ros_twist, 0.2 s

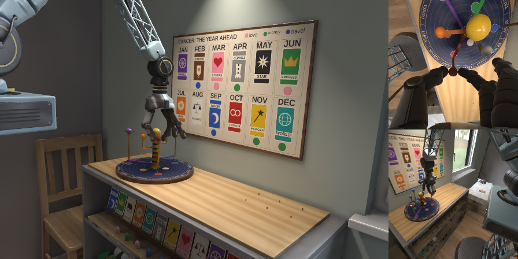R 674 18 1073, 0 0 -100, 95 -31 0, 22, tips 0 -24 176, 30 96 176, 0 21 178, -30 103 173. Camera -181 -782 1301, 80 58 -16, 59 -80 5

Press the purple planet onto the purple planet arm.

twist: {linear: {x: 0.005, y: 0.008, z: 0.119}, angular: {x: 0.00, y: 0.00, z: 0.00}}
gripper: {position: 0.042}
thumb: {thumb_x: 0.000, thumb_y: -0.045, thumb_z: 0.000}
index: {index_x: 0.000, index_y: 0.078, index_z: -0.047}
middle: {middle_x: 0.000, middle_y: 0.042, middle_z: -0.001}
ring: {ring_x: 0.000, ring_y: 0.059, ring_z: -0.045}
